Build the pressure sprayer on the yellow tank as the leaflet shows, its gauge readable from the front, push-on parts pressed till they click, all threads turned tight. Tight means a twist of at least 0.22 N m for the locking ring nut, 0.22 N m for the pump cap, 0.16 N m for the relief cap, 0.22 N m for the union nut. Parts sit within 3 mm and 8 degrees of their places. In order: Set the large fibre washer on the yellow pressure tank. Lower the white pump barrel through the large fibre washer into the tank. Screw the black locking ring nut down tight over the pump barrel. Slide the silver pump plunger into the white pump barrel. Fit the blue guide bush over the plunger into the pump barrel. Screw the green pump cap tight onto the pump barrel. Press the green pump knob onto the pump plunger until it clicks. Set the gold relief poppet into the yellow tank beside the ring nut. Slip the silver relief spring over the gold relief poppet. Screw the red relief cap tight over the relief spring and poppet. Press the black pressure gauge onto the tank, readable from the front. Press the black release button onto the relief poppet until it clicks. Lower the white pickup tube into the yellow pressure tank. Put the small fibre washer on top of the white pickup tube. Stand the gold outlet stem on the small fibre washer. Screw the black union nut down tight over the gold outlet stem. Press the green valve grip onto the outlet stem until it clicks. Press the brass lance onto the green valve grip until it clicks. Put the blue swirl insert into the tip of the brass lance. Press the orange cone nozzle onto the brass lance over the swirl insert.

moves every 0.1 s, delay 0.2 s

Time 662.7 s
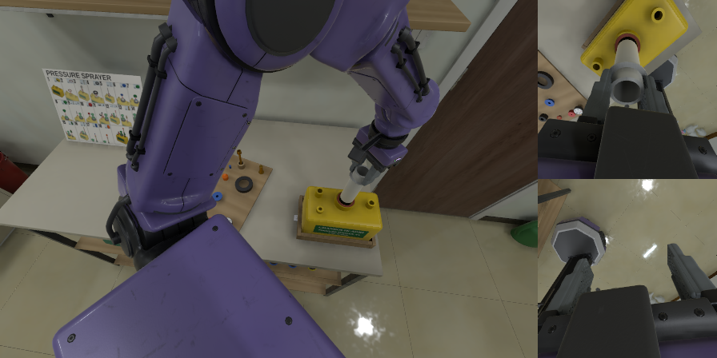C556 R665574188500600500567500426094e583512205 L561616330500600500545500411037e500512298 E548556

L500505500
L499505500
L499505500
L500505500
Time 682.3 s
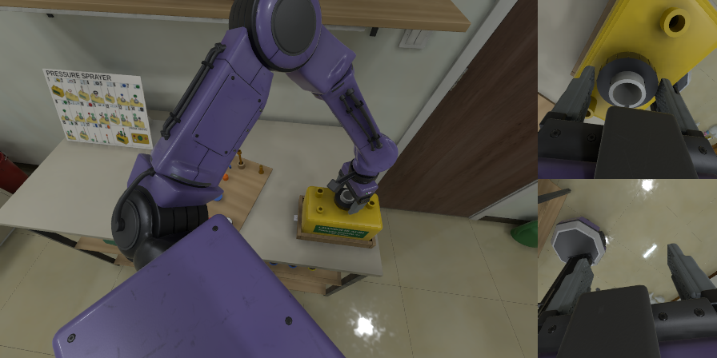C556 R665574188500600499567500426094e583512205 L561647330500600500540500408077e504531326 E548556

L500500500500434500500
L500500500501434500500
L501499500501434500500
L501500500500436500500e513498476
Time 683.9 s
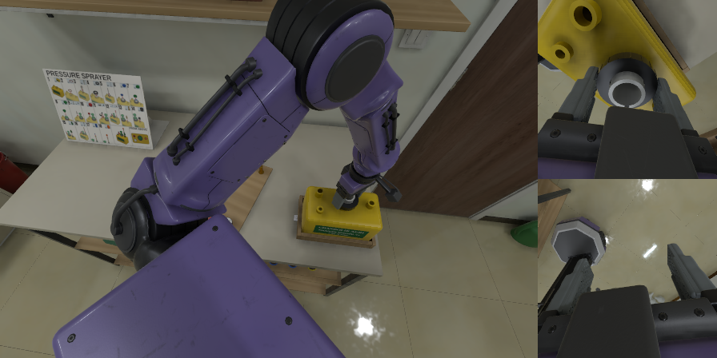C556 R665574188500600500567500426094e583512205 L561647330500600500589500546069e515526305 E548556

L499500500499564500500
L499500500499566500500
L499500500499566500500
L500500500500566500500e484508529
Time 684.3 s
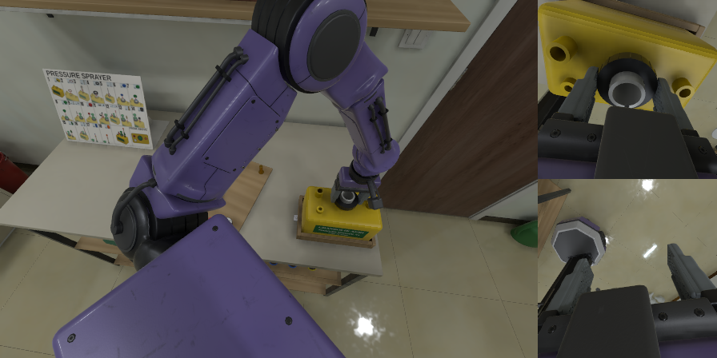C556 R665574188500600500567500426094e583512205 L561647330500600500598500482069e511527312 E548556

L500500500500566500500
L500500500499566500500
L500501500499566500500
L500501500500566500500
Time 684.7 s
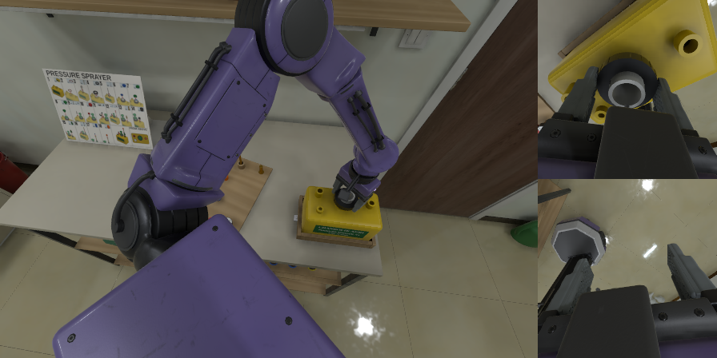C556 R665574188500600500567500426094e583512205 L561647330500600500554500416069e506529322 E548556

L500501500500566500500e483518527
L501501500499566500500
L501501500499566500500
L501501500499566500500
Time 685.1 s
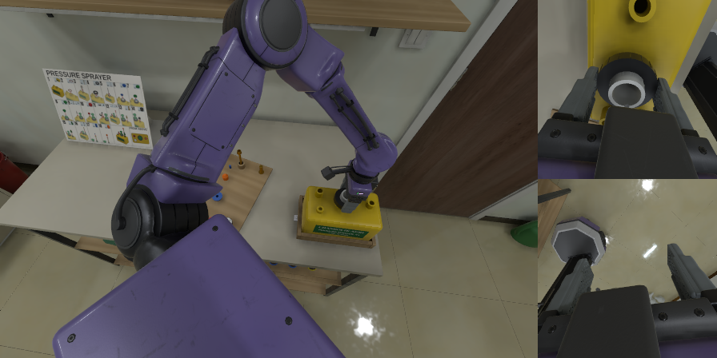C556 R665574188500600500567500426094e583512205 L561647331500600500475500403069e501533331 E548556

L501501500500566500500e486521521
L501501500499566500500
L501501500499566500500
L501501500499566501500
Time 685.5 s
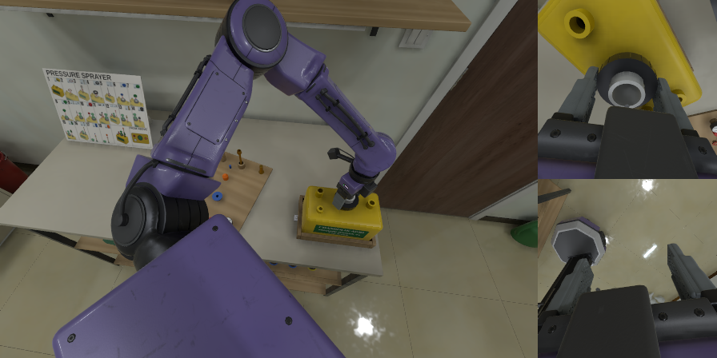C556 R665574188500600500567500426094e583512205 L561647331500600500412500452069e495541339 E548556

L501501500500567501500e492521512
L501501499500567500500
L501501499500566500500e491521511
L501501499500564501500
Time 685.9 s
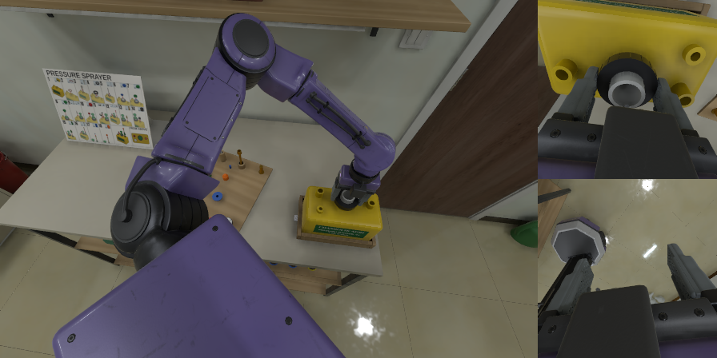C556 R665574188500600500567500426094e583512205 L561648331500600500405500531069e491548345 E548556

L501501499500555501500
L501501500500542500500
L501501500500525500500
hold
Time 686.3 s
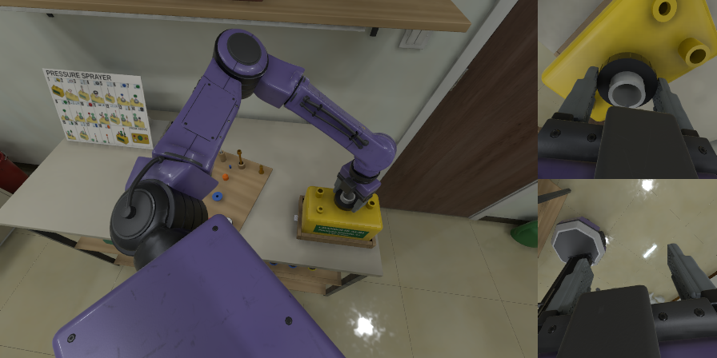C556 R665574188500600500567500426094e583512205 L561648331500600500451500587069e489554348 E548556

hold
hold
L501501500500488500510e502500499
L501501500500475500509
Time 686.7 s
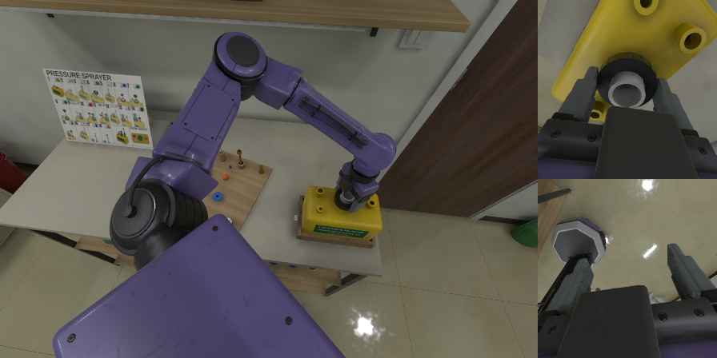C556 R665574188500600500567500426094e583512205 L561648331500600500466500594069e488556349 E548556

L500500499500457500500
L499499499501445500500e507485493
L499499499501437500500
L499500500500434500500
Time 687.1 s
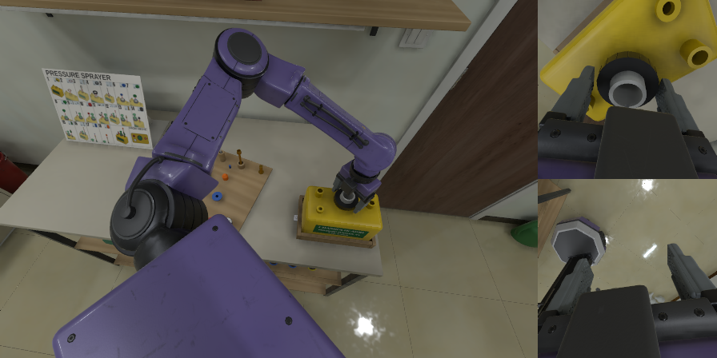C556 R665574188500600499567500426094e583512205 L561648331500600500436500577078e488554348 E548556

L500500500500433500500e510482489
L500500501500433500500
L500500500500433500500
L499500500500434500500e511480485
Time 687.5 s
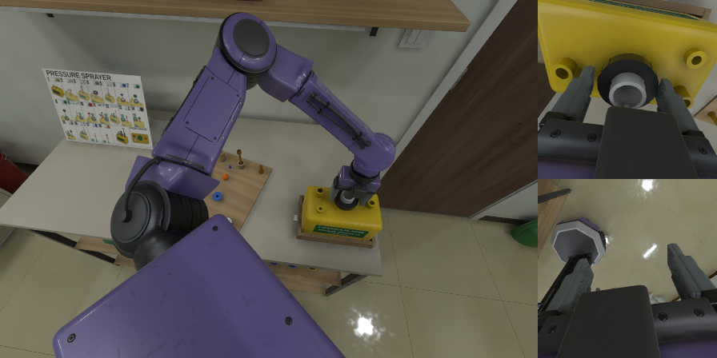C556 R665574188500600500567500426094e583512205 L561648331500600500400500507078e491548345 E548556

L499500499500434500500
L499500500500434500500
L500499500500434500500e514481480
L500499500500433500500
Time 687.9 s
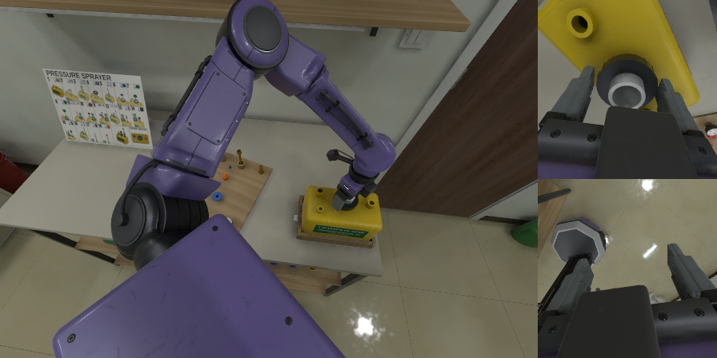C556 R665574188500600499567500426094e583512205 L561648330500600500427500432078e496541340 E548556

L500499499500433500500
L499500500500434501500
L499500500500434500500e515487475
L500500500500434500500
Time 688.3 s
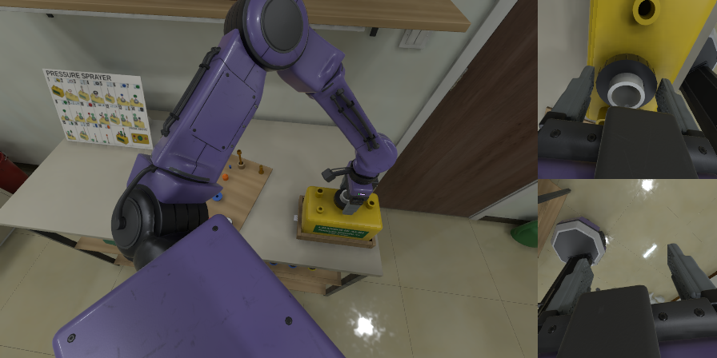C556 R665574188500600499567500426094e583512205 L561648330500600500501500400078e501534331 E548556

L500500499500434500500
L500500499500434500500
L500500500500434500500
L500500500500434500500e514495475
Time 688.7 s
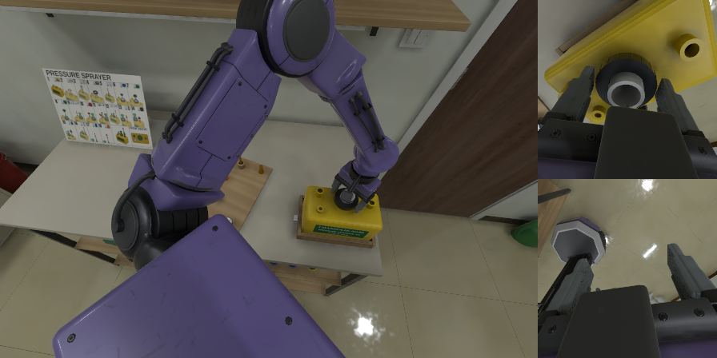C556 R665574188500600499567500426094e583512205 L561648330500600500573500432078e507529322 E548556

L500499500500434500500
L501499500501435500500
L500500500501445500500
L501500500500458500500
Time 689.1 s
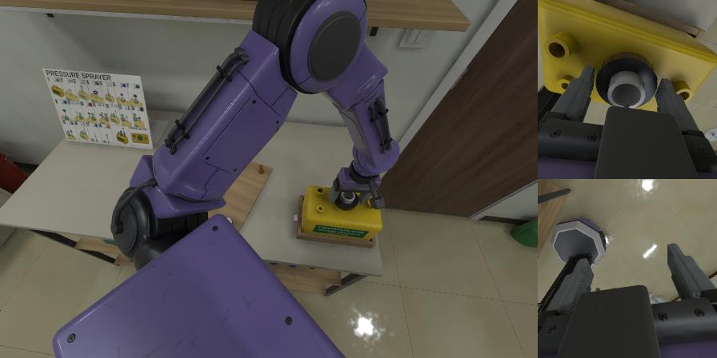C556 R665574188500600499567500426094e583512205 L561648330500600500600500507078e512527313 E548556

L500500500500476500500
L500500500500489500500
hold
hold
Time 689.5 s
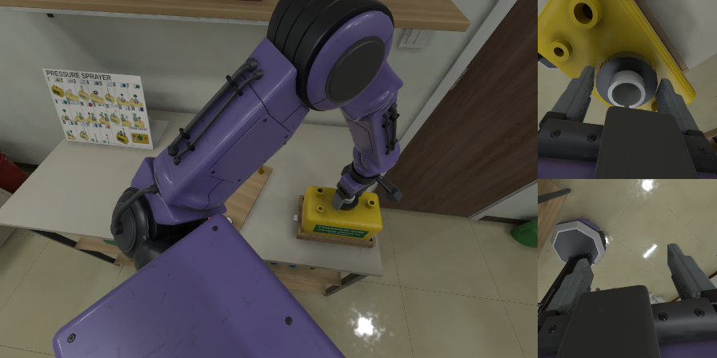C556 R665574188500600500567500426094e583512205 L561648330500600500585500553078e515527306 E548556

hold
L500500500500512500485
L499500500500525500500e494500514
L499500500499543500500
L499500501499555500500
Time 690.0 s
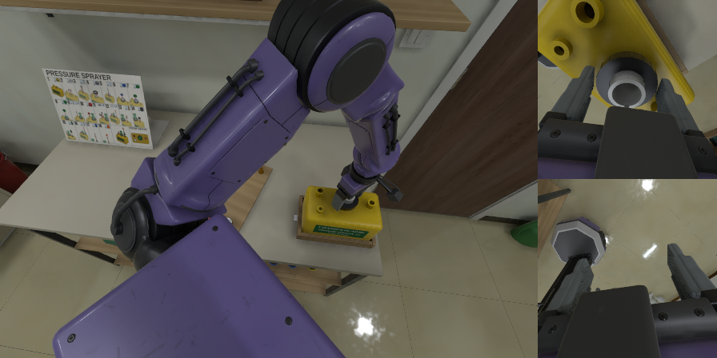C556 R665574188500600500567500426094e583512205 L561648330500600500586500551076e515527305 E548556

L499500501499563500500
L500500501500566500500
L500500500500566500500
L500500500499566500500e484509529
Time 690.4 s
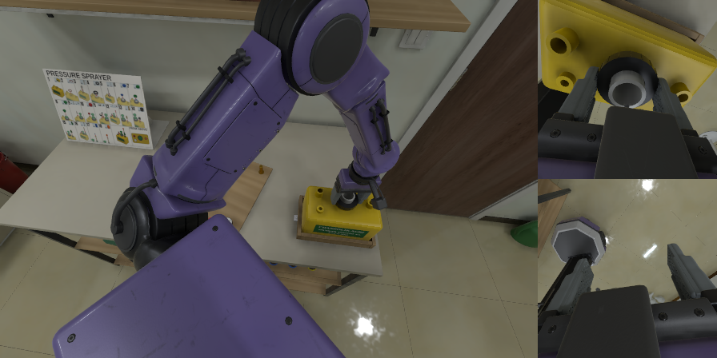C556 R665574188500600500567500426094e583512205 L561648330500600500600500493068e512527313 E548556

L500500500499566501500
L500500500499567501500
L501500500500567500500e483514529
L501500500500566500500
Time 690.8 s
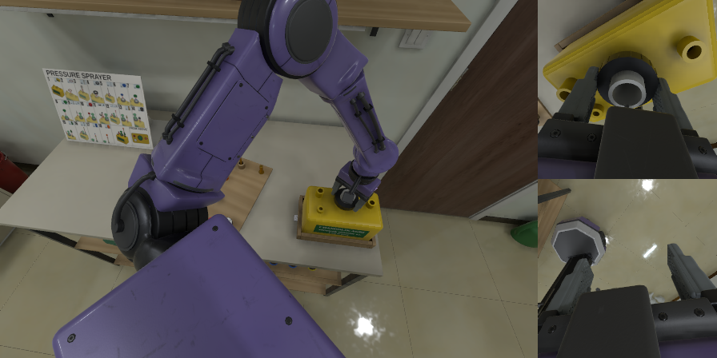C556 R665574188500600500567500426094e583512205 L561648330500600500563500422068e506529322 E548556

L501500500500566500500
L501500500499566500500
L502500499499566500500e484521524
L502500499499566500500
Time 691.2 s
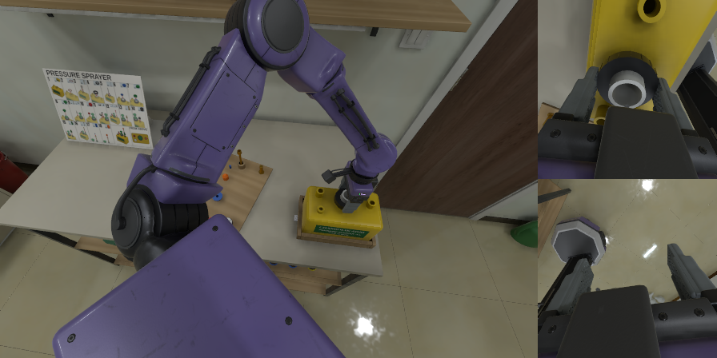C556 R665574188500600500567500426094e583512205 L561648331500600500486500401068e501534332 E548556

L502500499499567500500
L501500499499567500500e487522519
L501500499499566500500
L501500499499566500500
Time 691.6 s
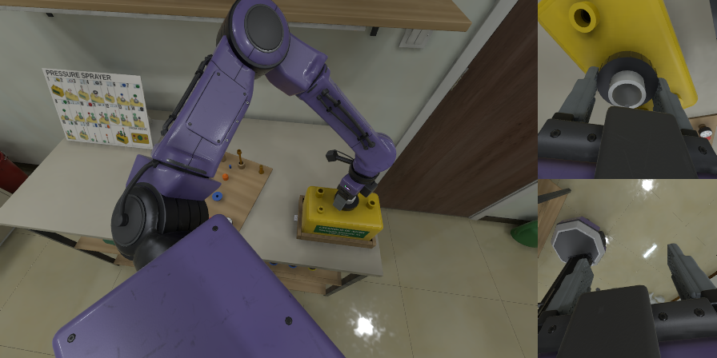C556 R665574188500600500567500426094e583512205 L561648331500600500418500443068e496541340 E548556

L501500499499566500500e490521513
L500500498499567500500
L500500498499567501500e490521511
L500500498500565501500
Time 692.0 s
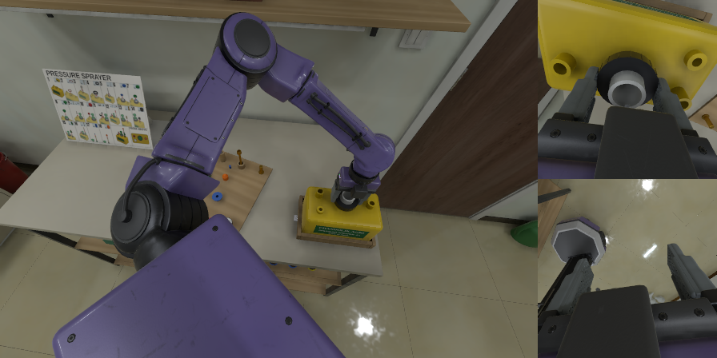C556 R665574188500600500567500426094e583512205 L561648331500600500402500521068e491548345 E548556

L500500499500555501500
L499500499500542501500
L499500499500525501500
hold
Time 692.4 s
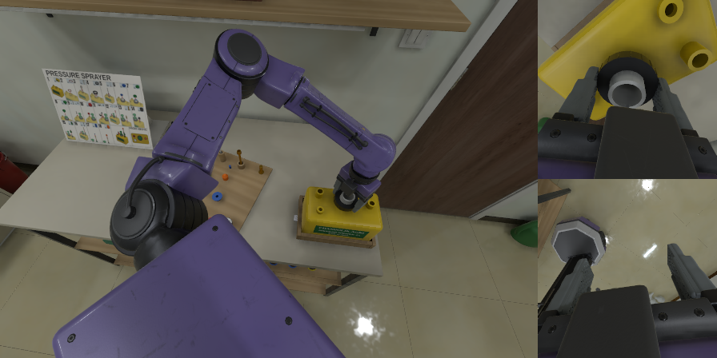C556 R665574188500600499567500426094e583512205 L561648330500600500446500584068e488555348 E548556

hold
hold
L499500500500489501510e500500500
L499500500500475501500
